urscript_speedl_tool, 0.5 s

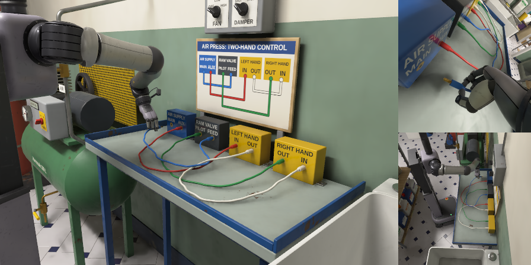R -187 351 1255, 5 97 25, 45 20 -87, 0, tips 14 29 90, 16 45 92, 6 38 53, -8 36 47. Base. Camera 386, 0 27 96, 100 -1 0

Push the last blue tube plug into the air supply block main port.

speedl(in_tool([0.002, 0.000, 0.001, 0.00, 0.00, 0.00]), a=5)
rq_move(255)
set_thumb([0.000, 0.000, 0.000])
set_index([0.000, 0.000, 0.000])
set_middle([0.000, 0.000, 0.000])
set_ring([0.000, 0.000, 0.000])
set_base([0.000, 0.000, 0.000])
